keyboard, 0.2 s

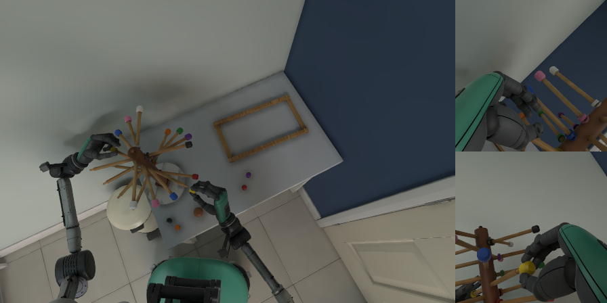R -115 846 172, -88 -2 48, 32 -77 56, 10, tips 15 34 124, 24 60 124, 6 60 124, -10 43 56, -22 42 51. L -383 825 309, 97 -14 -20, -15 31 -94, 14, tips 15 -32 125, 24 -61 126, 6 -61 125, -10 -40 66, -21 -39 60. Base. Camera 1079, -1 94 34, 100 1 0

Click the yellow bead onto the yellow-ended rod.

R> a6 r2 w3 k1 q1 l1 x10 L> d1 r2 s1 x1
